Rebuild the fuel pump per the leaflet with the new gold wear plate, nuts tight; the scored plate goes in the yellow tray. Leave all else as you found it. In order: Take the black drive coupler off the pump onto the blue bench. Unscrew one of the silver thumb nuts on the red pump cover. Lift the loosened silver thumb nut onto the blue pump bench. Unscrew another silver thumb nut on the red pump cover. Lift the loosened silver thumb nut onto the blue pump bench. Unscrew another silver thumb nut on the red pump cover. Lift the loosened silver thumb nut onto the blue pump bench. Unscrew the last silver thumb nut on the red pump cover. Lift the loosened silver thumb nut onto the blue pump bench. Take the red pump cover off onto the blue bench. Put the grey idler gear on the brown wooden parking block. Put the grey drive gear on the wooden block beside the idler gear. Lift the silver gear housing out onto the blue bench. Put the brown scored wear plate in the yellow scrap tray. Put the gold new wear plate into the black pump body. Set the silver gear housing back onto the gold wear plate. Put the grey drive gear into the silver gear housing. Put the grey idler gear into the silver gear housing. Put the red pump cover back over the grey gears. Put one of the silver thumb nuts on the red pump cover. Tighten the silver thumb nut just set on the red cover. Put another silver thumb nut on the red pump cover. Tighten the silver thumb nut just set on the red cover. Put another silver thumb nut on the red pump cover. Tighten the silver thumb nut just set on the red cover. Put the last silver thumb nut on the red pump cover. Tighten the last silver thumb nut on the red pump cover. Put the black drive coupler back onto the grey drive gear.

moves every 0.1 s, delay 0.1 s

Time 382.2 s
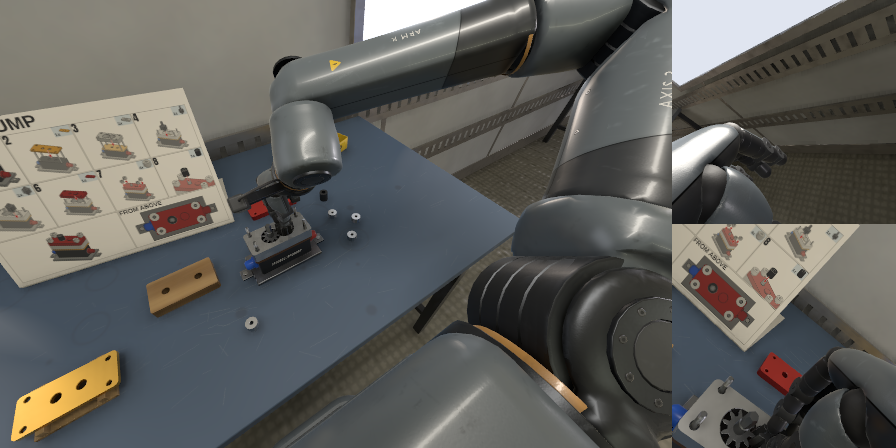C548 R473588332500600499446501584000t517538622i524555624m506556625r487540560e571513322 L343571211500600499598500478096t517513622i529394623m506393625r482393621e409578148

R500468500
R498468499
R492473497i499487495r500501498
R484481494e485487501
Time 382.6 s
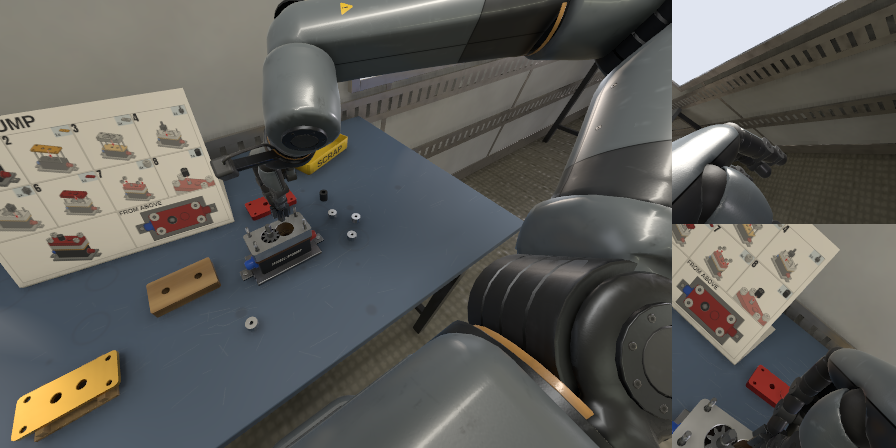C548 R472575332500600500446501584000t517538622i524555624m506556625r487541558e574512319 L343571211500600499598500478096t517513622i529394623m506393625r482393621e409578148

R472491488500500500500e470483505
R463501484e457482508
R457508482
R455512482500501501500
